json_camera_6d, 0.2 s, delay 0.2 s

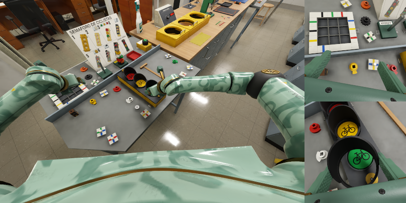R 4 -77 606, -38 -5 92, 82 -47 31, 87. L -413 -80 524, -32 -7 95, 87 -42 26, 99. Base. Camera 591, 0 -53 -85
{"right": {"position": [0.004, -0.077, 0.606], "rotation": [-0.421, -0.880, -0.221, 0.824, -0.472, 0.312], "gripper": 0.087}, "left": {"position": [-0.413, -0.080, 0.524], "rotation": [-0.378, -0.906, -0.190, 0.870, -0.417, 0.261], "gripper": 0.099}, "base": [0.000, 0.000, 0.000]}

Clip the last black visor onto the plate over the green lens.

{"right": {"position": [-0.004, -0.090, 0.648], "rotation": [-0.432, -0.874, -0.222, 0.814, -0.484, 0.321], "gripper": 0.077}, "left": {"position": [-0.413, -0.080, 0.524], "rotation": [-0.378, -0.906, -0.190, 0.870, -0.418, 0.262], "gripper": 0.099}, "base": [0.000, 0.000, 0.000]}
